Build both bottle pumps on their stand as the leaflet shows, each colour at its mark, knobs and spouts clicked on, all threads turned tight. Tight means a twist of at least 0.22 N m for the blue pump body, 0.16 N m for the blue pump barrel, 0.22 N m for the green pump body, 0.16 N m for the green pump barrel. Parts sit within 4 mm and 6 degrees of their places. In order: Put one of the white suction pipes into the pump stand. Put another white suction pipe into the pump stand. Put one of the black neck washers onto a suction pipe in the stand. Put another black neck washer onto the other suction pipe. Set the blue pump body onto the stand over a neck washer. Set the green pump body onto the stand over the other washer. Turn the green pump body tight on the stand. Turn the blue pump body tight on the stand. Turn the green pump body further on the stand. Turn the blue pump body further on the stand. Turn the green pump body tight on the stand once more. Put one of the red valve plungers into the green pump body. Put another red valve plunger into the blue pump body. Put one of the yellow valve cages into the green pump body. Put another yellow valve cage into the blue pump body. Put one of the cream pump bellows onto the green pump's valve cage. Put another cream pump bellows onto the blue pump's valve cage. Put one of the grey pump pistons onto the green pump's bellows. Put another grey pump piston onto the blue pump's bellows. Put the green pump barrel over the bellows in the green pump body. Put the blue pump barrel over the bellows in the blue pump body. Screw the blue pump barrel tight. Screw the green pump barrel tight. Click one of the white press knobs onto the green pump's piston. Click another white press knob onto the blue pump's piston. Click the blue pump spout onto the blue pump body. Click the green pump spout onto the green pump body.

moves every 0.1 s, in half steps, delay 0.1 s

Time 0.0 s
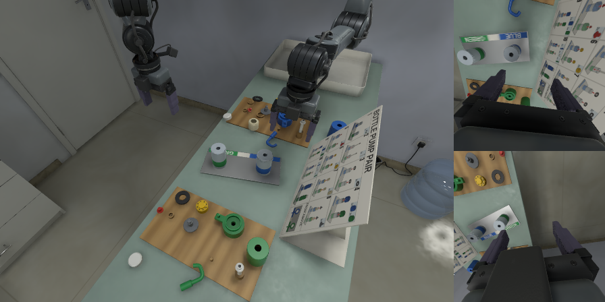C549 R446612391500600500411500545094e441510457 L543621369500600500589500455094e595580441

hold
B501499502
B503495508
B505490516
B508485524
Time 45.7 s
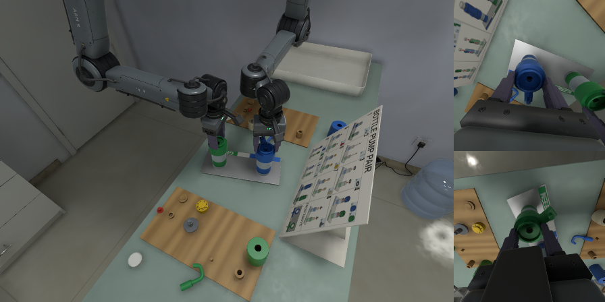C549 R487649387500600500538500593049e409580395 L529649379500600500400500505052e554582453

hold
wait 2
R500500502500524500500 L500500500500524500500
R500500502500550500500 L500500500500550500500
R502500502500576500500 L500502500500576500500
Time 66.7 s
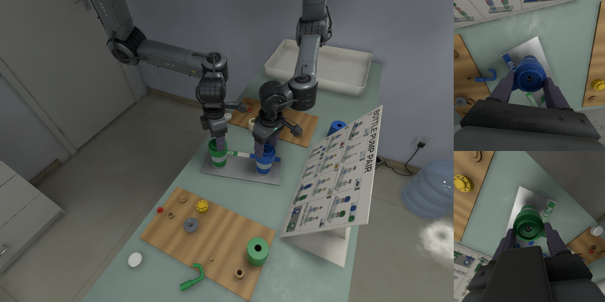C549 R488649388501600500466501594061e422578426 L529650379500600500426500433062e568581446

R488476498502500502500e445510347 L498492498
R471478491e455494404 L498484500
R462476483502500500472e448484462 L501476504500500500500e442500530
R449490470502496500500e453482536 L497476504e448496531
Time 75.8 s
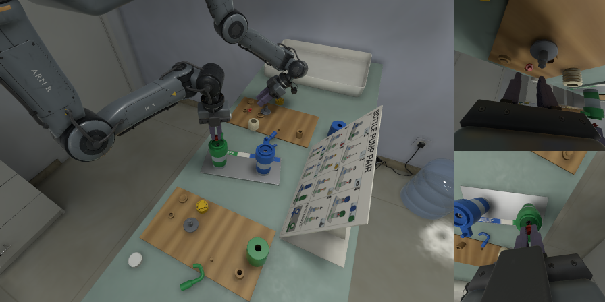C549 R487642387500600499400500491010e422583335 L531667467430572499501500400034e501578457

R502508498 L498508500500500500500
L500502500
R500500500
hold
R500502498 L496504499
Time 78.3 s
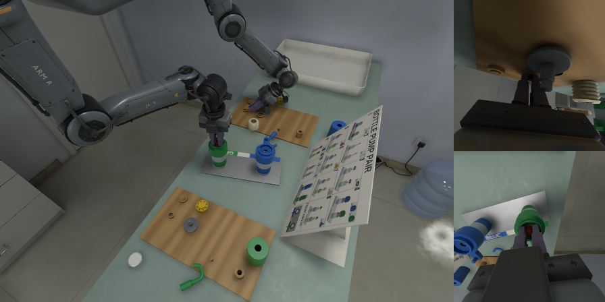C549 R487649387500600500404500529015e418583346 L522677466430571501499500400011e501578462

hold
hold
hold
hold
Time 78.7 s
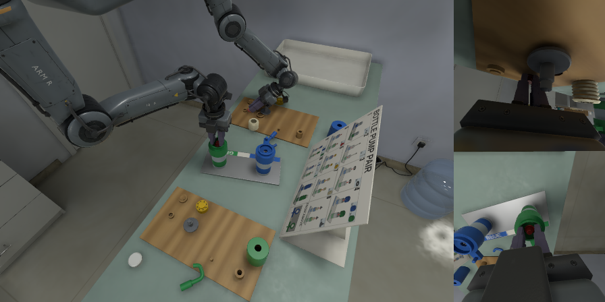C549 R487649387500600500404500529022e418583346 L522677466430571501499500400011e501578462

R502486502 L512488500
R502466502500500500538 L525474495
R498446498 L531468475504502491500
R487440494e539494420 L529466452510504481500
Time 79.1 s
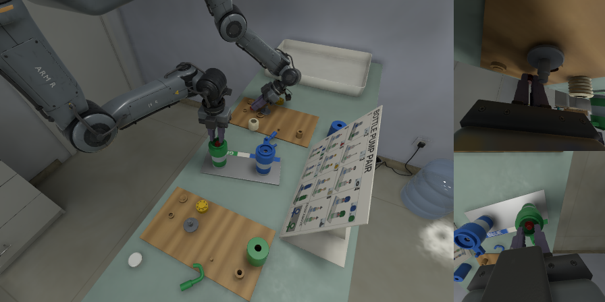C549 R487644388500600500404500529022e422583341 L526673465431573502498501400011e501578461

R470456486e515492430 L523462429514504470500
R459474480e500494445 L528454414518500459500
R452498471 L528450403519488451500
R449522458 L527448395516476446500
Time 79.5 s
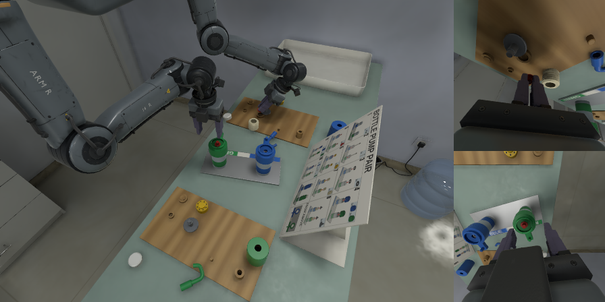C549 R481635384500600500404500529060e427582325 L533663449453588511500513401011e486583447

R451540444e398502491 L523448388506466446500
R461550434 L519448386495462448500
R473556426 L512450380488466457500
R484556420 L504450381484472467500
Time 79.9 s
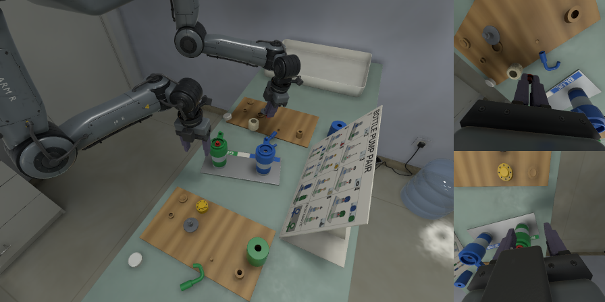C549 R471644371500600500404500529060e407582324 L538651424489599507530510405011e468583446

R496554414 L494452381489482482500
R504552413 L483458381495494493500
R512546415 L479464380
R516540426 L471472391
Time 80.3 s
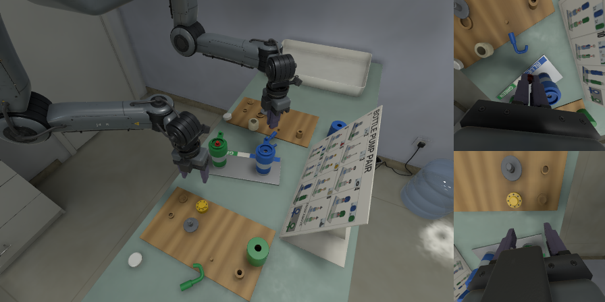C549 R470656352499600500404499529060e389579344 L536641398501600500541500409011e466583447

R517534442 L468490409
R516530456 L472510430
R511526476 L481524460
R506522491 L493528484
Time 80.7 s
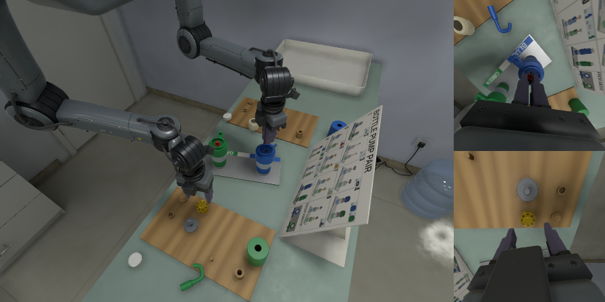C549 R474664340500600500404500529060e392579354 L529641380501600500540500409011e471583443

R502514500 L496520497
hold
hold
hold
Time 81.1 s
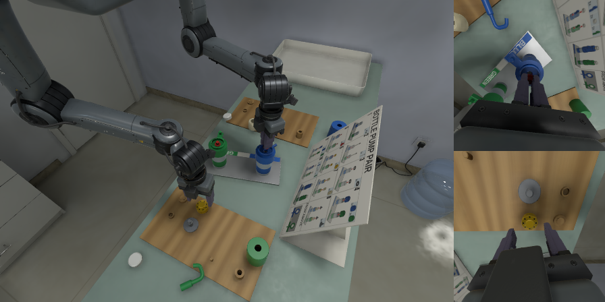C549 R474666340500600500404500529060e394579356 L529644379501600500540500409011e474584445

R500508500 L502504500
R498516500 L500508500500504502500
R500526502 L500512500500514502500
R500536500 L500516498500526500500
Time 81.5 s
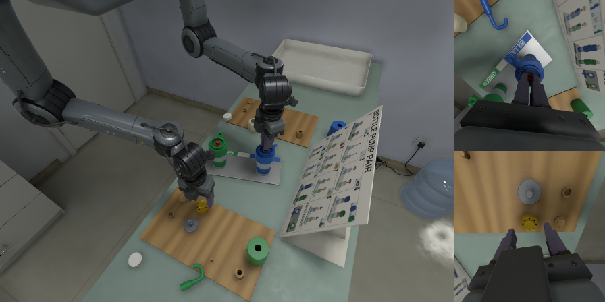C549 R474668340500600500404500528060e394579357 L529645378500600500538500407011e475584445

R500538500 L502516500500538500500
R500532500 L500514500500542500500
R500522500 L500510500500534500500
R500512500500500500463 L500506500500524500500
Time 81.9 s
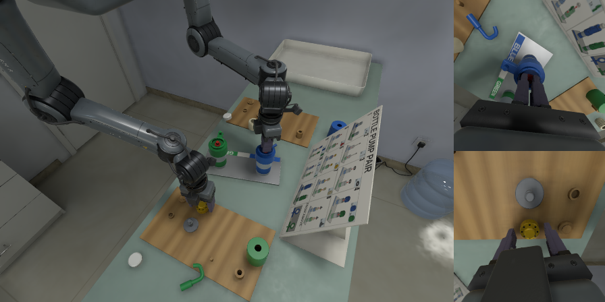C549 R474676340500600500404500529060e398579359 L529649378500600500511500401011e479583446

R500504500
L500502500500502500500
hold
hold
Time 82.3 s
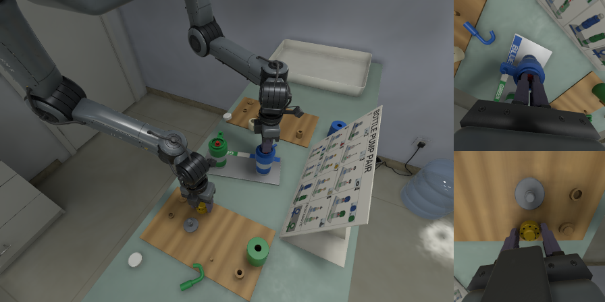C549 R474677340500600500404500528041e399579360 L529649378500600500503500400011e480583446

hold
hold
hold
L500502500500500500512
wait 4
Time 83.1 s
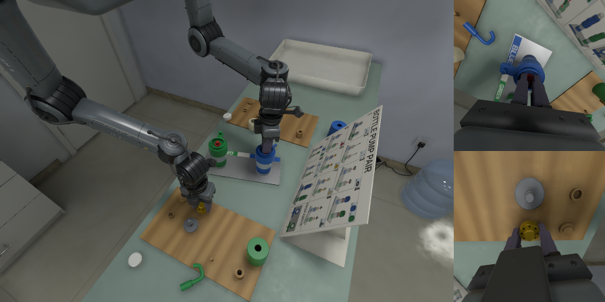C549 R474677340500600500404500529039e399579360 L529649378500600500503500400016e480583445

hold
hold
hold
R500488500 L500478498500498500500
R500474500e483498491 L500454502500496500538
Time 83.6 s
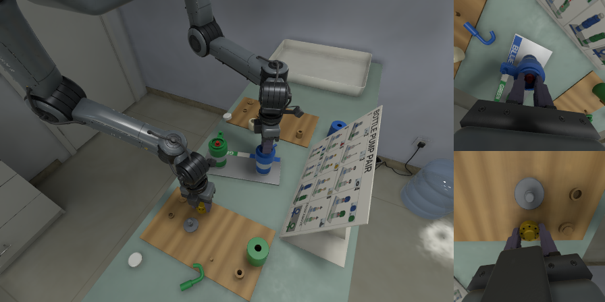C549 R474677340500600500404500529039e399579360 L529648379500600500503500400023e480583445

R499462504500498500500e477498483 L503448517500488500500
R500452510500496500500 L509458538500478500500
R505442525500494500500 L520484569500468500500
R510438536500492500500 L528510593502462500500
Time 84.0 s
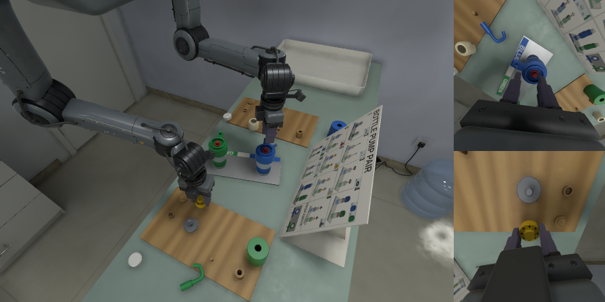C549 R474667342500600500404500527039e394579357 L530638384500600499516499401042e469583439

R512438545500490500500 L533524610502458500500
R513440549500488500500 L534532616500452500500
R514442555502488500500 L534536616500450498500
R513446559502486502500 L534534616500448498500
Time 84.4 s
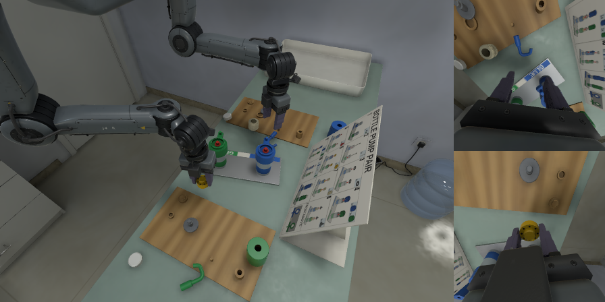C549 R477653352501600500402501518039e393580344 L538644409499600500548500413061e464583447

R515448560500486502500 L535532618500446500500
R517452560500486500500 L535532616500446500500
R521458565502486500500 L535530616502448500500
R521464571502486502500 L537528621502450500500
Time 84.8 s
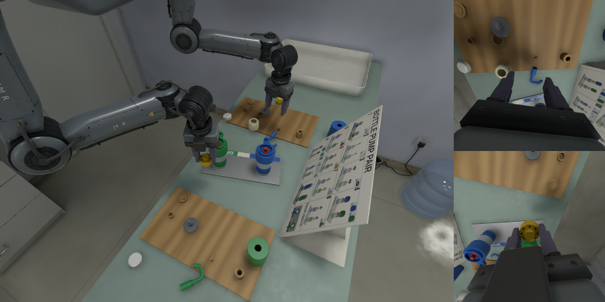C549 R480642366501600500400501508039e404582326 L545652435500600499580500439061e463583453

R523472571500486500500 L537526619500452498500
R523482565500488500500 L535526618500456498500
R519496561502488500500 L533528618502462500500
R519510552502490500500 L534526612502470500500
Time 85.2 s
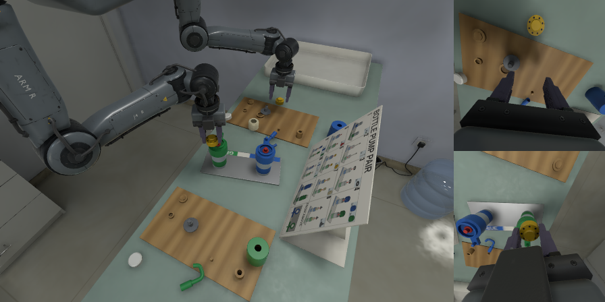C549 R485637381500600500400500498039e419583326 L553658462500600499596500471061e469583457

R514522535500492500500 L531526597500478500500
R509528520500494500500 L524528578500486498500
R503526507 L512530545
R500518502 L505530519
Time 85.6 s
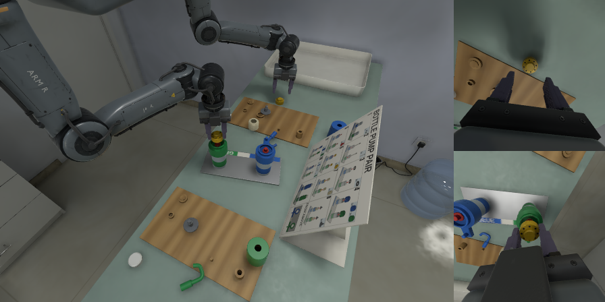C549 R487641387500600500400500493039e420583335 L559664480500600499599500485061e479582465

R500508498 L499518504
L500504500
hold
hold
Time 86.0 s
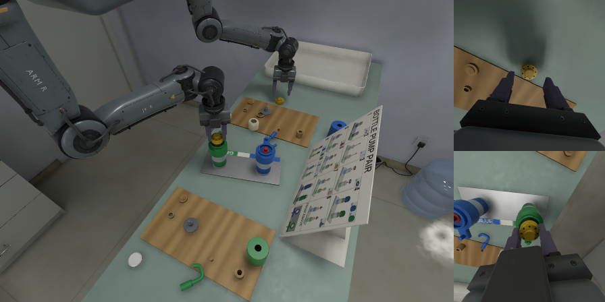C549 R487644388500600500400500492039e419584337 L560667483500600500599500486061e480581468

hold
hold
L502500500
L502500498
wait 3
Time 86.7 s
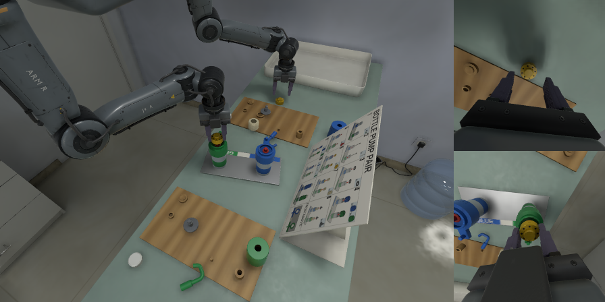C549 R487644387500600500400500492039e419584337 L560668483500600500599500486061e480581468

R500504500 L500506500
R500508498500502500500 L500516502
R500512498500514500500 L498528502
R500514500500526498500 L498536502
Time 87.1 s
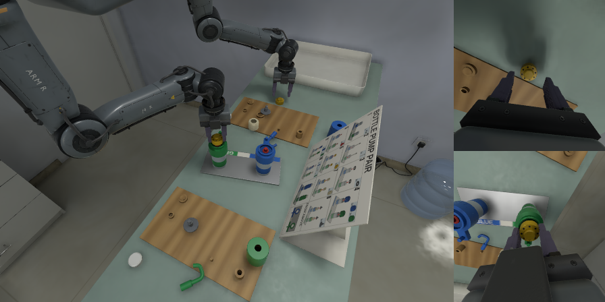C549 R487645387500600500400500495039e418584338 L560670483500600500599500486061e481581469

R500516500500536498500 L498536502
R500516500500542500500 L500532500
R500510500500536500500 L502522500
R502506500498524500500 L500510500500498500462
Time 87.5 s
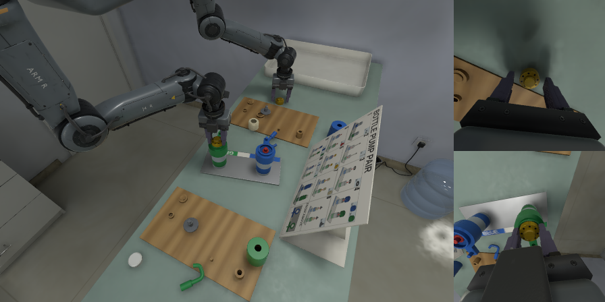C549 R487648387500600500403500522039e417584342 L560678483500600500599500485061e484580471

L498504500
R500500500500502500500
hold
hold
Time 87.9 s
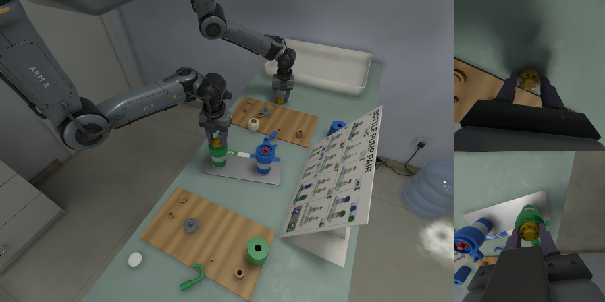C549 R487649387500600500405500530039e417583343 L560679483500600500599500486042e485580471

hold
hold
hold
R500502500500500500513
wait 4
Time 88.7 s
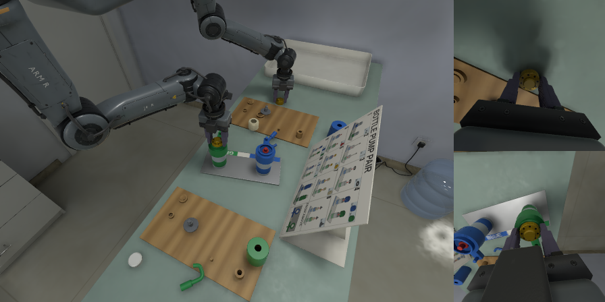C549 R488649387500600500405500530051e417583343 L560678483500600500599500486040e484580471

hold
hold
hold
R500472500 L500480498
R501448496 L499458496
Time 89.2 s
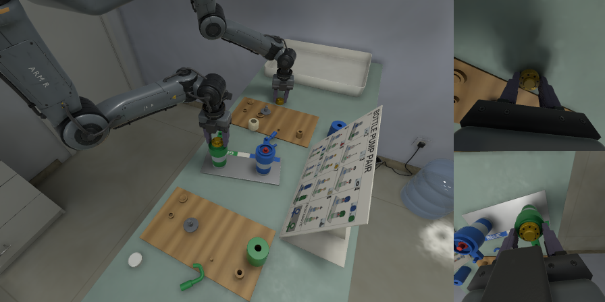C549 R487649387500600500404500530052e417583344 L560679483500600500599500486040e484580471

R500446478 L496442477
R495456458500500502516 L490434455
R492472423 L480434431
R491488395 L477438414
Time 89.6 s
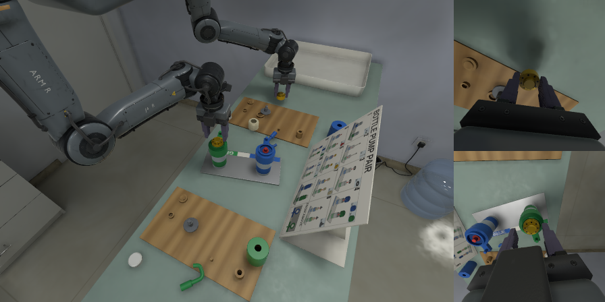C549 R487638383500600500405501530052e424583330 L559666478501600500599499486040e478581466

R490500378 L473444404500502502500
R493508375 L472450399
R495516373 L472456397
R493520373 L471460395
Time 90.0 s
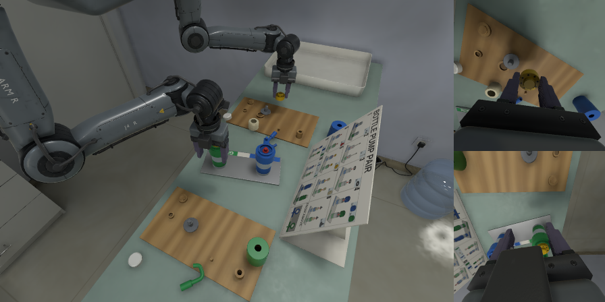C549 R485637357500600500404500530068e411582321 L553653458500600500599500486040e468583453

R493524373 L471462395
R495526373 L471466395
R495528373 L471470395
R493530373 L469472395
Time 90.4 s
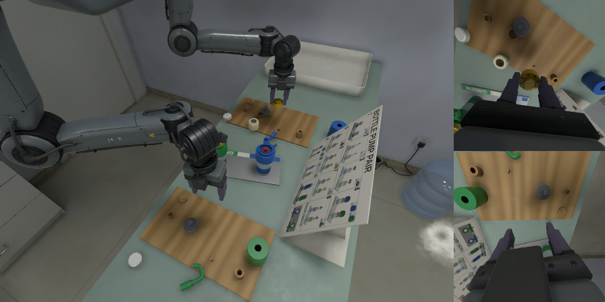C549 R484642328500600500404500530068e401582332 L546645434500600500599500486040e461583447

R493534373 L469474393
R495536373 L469476393
R497536375 L469480393
R496538379 L467486392
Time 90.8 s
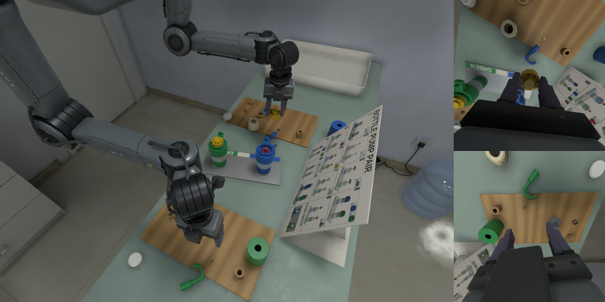C549 R482649300500600500404500530068e410583344 L539639410500600500599500486040e460583447

R497540382 L469494395
R501542386 L471500401
R502542401 L474514418
R502540423 L481526439500500500500
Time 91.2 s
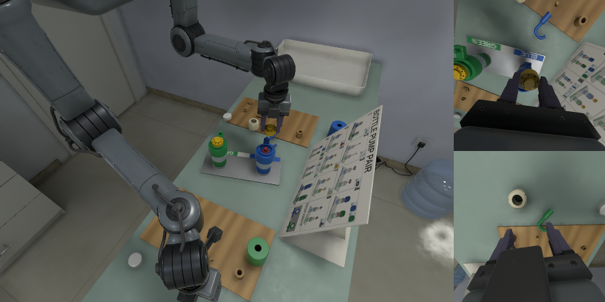C549 R480658273500600500405500530068e427583339 L532637387500600500599500486040e467583446

R502538456 L490530468
R504532480 L496526489
R503520496 L500516500
L500506500
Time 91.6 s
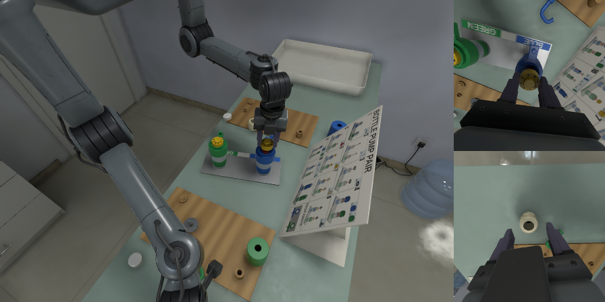C549 R480666261500600500404500530068e436581331 L529643378500600500599500486040e473584446

hold
hold
R502506500 L500504502
R502516500 L498506502500504500500
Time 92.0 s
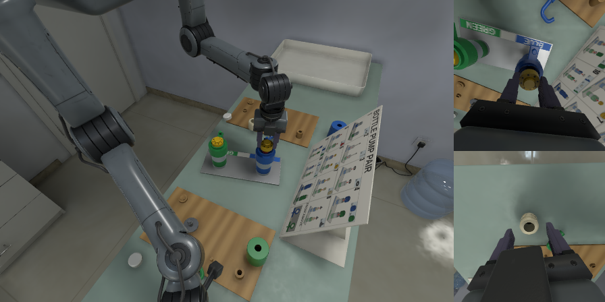C549 R481667261500600500404500530068e436581331 L529644378500600500599500486040e473584446

R502526502 L498510500500514500500
R502534502 L500516500500526500500
R502536500 L502516502500538500500
R500532500 L502514500500542500500
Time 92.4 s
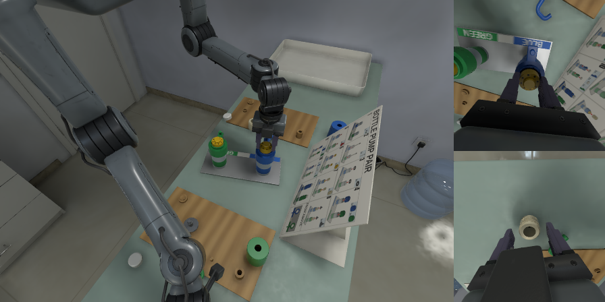C549 R481673261500600500404500530068e438580330 L529647378500600500596500471040e474584447

R500522500 L500510500500534502500
R500512498500502498460 L498506500500522502500
R500504500500502500460 L498502500498510500500
R500500500500500500460 L500502500
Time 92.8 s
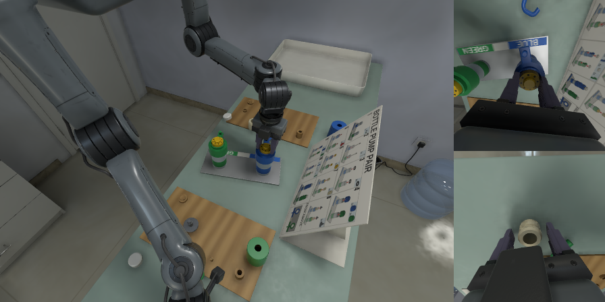C549 R481678261500600500405500530068e440580328 L529648378499600500587500450040e476584446

L500500500500500500500
hold
R500500500500500500465 L500500500
R500500502
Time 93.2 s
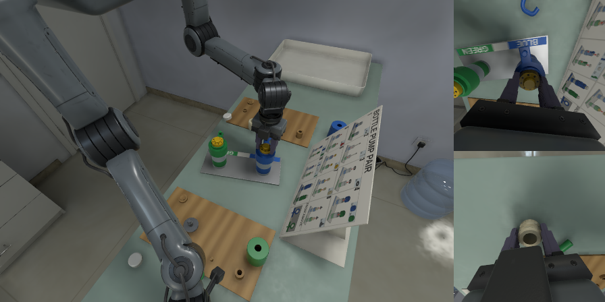C549 R481677261500600500405500530042e440580328 L529649378500600500587500450040e476584447

hold
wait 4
L500500500500500500512
hold
hold
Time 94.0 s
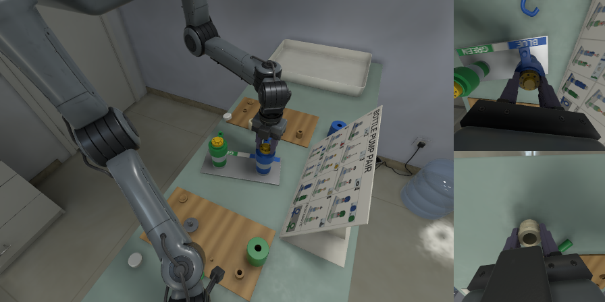C549 R481677261500600500405500530041e440580328 L529649378500600500587500450040e476584447

hold
hold
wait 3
R500478500500498500500 L500486500
R501454506500496500500 L500472500
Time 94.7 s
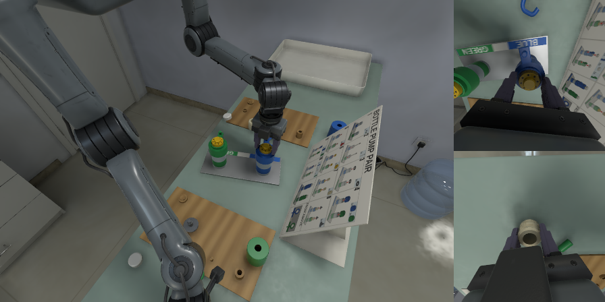C549 R481677261500600500405500530041e440580328 L529649378500600500587500450052e476584447

R500446531500488500500 L500462500
R503446560502478500500 L501458504500502500516
R504448590502470502500 L501460518
R504446609500466502500 L502466535
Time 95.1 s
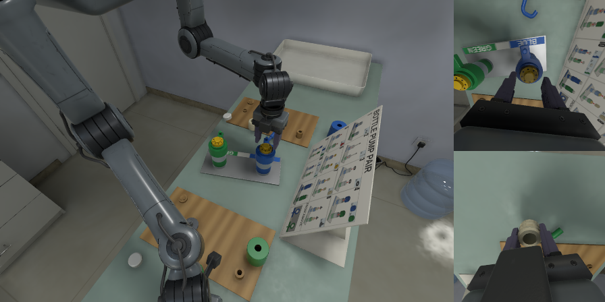C549 R481668266501600500403501524041e433582337 L529642378500600499587500450052e471583443

R505450619500460500500 L502474555
R506454621502456500500 L501482571
R508458623502452500500 L498492579
R506460623502448500500 L497502581
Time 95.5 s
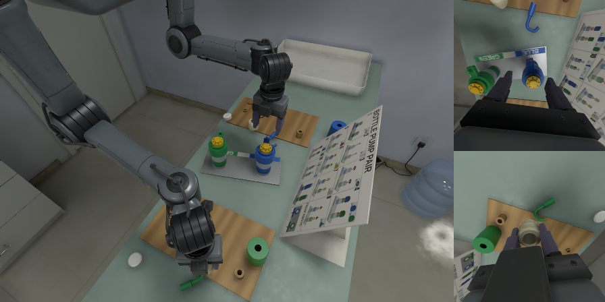C549 R483655293500600499400500492041e415583346 L529634390500600499586500449068e461583442

R505460625502446500500 L497514581
R506462623502446500500 L495524580
R507464625502446500500 L494530578
R505468627502446500500 L492536574
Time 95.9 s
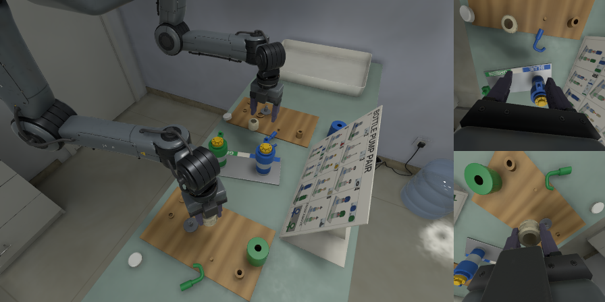C549 R484646320500600499412500453041e399582340 L528637409499600499586500449068e452581447

R505470627502446500500 L491542572
R507470627502446500500 L490548567
R507472625502450500500 L490552563
R505476625502452500500 L491552557
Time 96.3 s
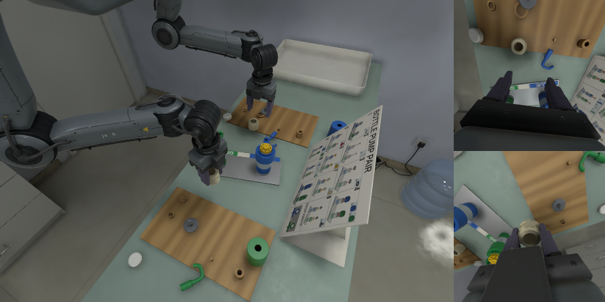C549 R485639344500600500434500425041e399581329 L527645423500600500586500449068e449580457

R505482625502456500500 L491552549
R506486621500462500500 L491548537
R505498605500466500500 L493542527
R505510582502472500500 L495536515
